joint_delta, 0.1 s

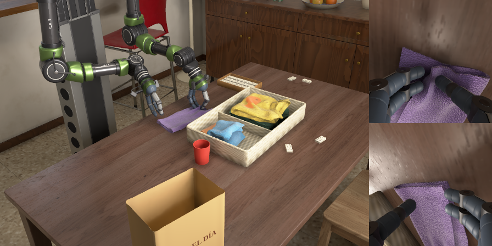R joints -61 -14 100 -68 -83 -79, 378 -24 56, 47 -8 -88, -76 46 -45, 38, tips 0 -28 145, 12 27 146, -12 27 146. L joints -10 -10 101 -6 -50 -170, 464 160 25, 2 -1 -100, 100 -5 2, 14, tips 0 15 146, 12 -17 147, -12 -17 147. Torso joints 665. Base. Camera 1334 -1145 864, -51 69 -51, 82 57 -4

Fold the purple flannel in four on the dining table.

R530508517550475521500t500500500i500500500m500500500 L503508493503499496491t500495500i500505500m500505500 B500500500
